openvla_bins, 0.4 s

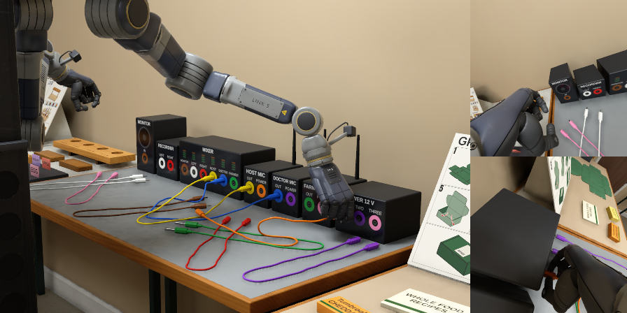R 229 146 1643, -1 85 52, 49 46 -74, 1, tips 16 35 105, 19 56 107, 7 45 63, -10 43 56, -22 42 51. L -428 -136 2134, 25 94 22, -47 32 -82, 12, tips 17 -28 106, 17 -66 108, 6 -43 74, -10 -40 66, -21 -39 60. Base. Camera 504, 0 -98 -20

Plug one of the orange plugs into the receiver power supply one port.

134 126 134 123 147 137 0 128 128 128 128 128 128 128 128 128 128 128 128 128 128 128 128 128 128 128 128 128 31 128 128 128 128 128 128 128 128 128 128 128 128 128 128 128 128 128 128
